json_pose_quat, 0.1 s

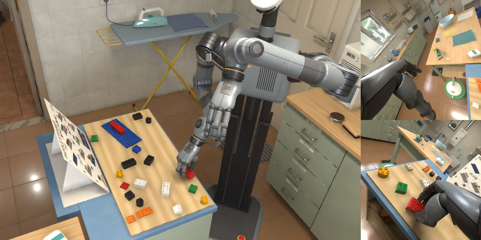R 364 -184 47, 1 1 -100, 89 -46 0, 25, tips 16 25 123, 25 67 125, 6 67 124, -13 42 58. L 593 -43 539, 0 0 -100, -100 0 0, 96, tips 17 13 122, 29 -106 123, 6 -107 125, -18 -107 121. Camera 1415 114 1191, -75 -25 -62, -35 93 5
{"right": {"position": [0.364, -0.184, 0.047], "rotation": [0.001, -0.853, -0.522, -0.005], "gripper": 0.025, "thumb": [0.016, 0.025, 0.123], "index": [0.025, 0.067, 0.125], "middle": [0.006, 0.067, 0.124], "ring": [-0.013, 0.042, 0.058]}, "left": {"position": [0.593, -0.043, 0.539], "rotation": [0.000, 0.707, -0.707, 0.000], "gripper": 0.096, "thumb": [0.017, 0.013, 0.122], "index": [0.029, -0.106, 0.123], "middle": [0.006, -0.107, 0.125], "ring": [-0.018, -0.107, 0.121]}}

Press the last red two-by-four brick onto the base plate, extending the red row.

{"right": {"position": [0.354, -0.209, 0.067], "rotation": [0.002, -0.853, -0.522, -0.005], "gripper": 0.011, "thumb": [0.020, 0.056, 0.112], "index": [0.024, 0.050, 0.120], "middle": [0.006, 0.052, 0.118], "ring": [-0.013, 0.042, 0.056]}, "left": {"position": [0.592, -0.044, 0.539]}}
